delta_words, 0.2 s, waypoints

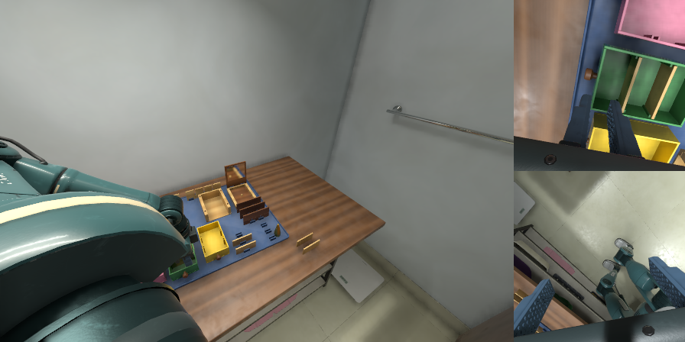R 432 203 -7, 0 100 -1, 0 -1 -100, 110. L -214 545 326, 0 100 0, -44 0 90, 20. Base. Head 40 34. Camera 623, 0 56 83, 100 0 0

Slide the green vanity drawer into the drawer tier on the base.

R right 0 L right 6 down 8 near 4 tipaway 0 B500500500
